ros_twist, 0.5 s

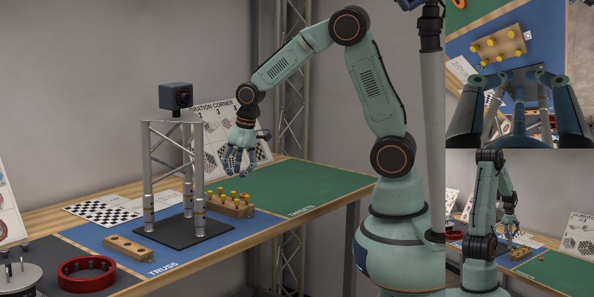R 407 -164 157, 17 -7 -98, 8 100 -5, 24, tips 0 -21 145, 17 10 144, -17 10 144. Base. Camera 487 1641 698, -2 -97 -25, -100 2 -1

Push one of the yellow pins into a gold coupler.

twist: {linear: {x: -0.004, y: -0.035, z: -0.121}, angular: {x: 0.12, y: 0.31, z: -0.03}}
gripper: {position: 0.029}
thumb: {thumb_x: 0.000, thumb_y: -0.011, thumb_z: 0.006}
index: {index_x: 0.014, index_y: 0.008, index_z: 0.008}
middle: {middle_x: -0.014, middle_y: 0.008, middle_z: 0.009}
cmd_vel: {linear: {x: 0.000, y: 0.000}, angular: {z: 0.000}}
